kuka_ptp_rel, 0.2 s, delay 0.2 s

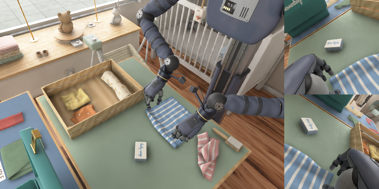R joints 28 38 -83 110 -5 -71 95, 399 -103 865, 1 11 -99, 99 -13 0, 22, tips 15 21 124, 15 72 125, 6 44 74, -10 40 66, -21 39 59. L joints 6 29 -47 106 2 -56 54, 422 88 864, -2 -18 -98, -100 9 1, 22, tips 15 -21 124, 16 -72 125, 6 -44 74, -10 -40 67, -21 -39 60. Torso joints 878. Base. Camera 872 329 1604, -46 -51 -72, -76 65 3

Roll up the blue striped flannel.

R: PTP_REL {A1 -0.06, A2 -0.38, A3 0.15, A4 -1.86, A5 -0.05, A6 1.51, A7 -0.01}
R: GRIP(21.8)
L: PTP_REL {A1 0.62, A2 -0.84, A3 -0.13, A4 -2.14, A5 0.06, A6 1.14, A7 -0.31}
L: GRIP(21.6)
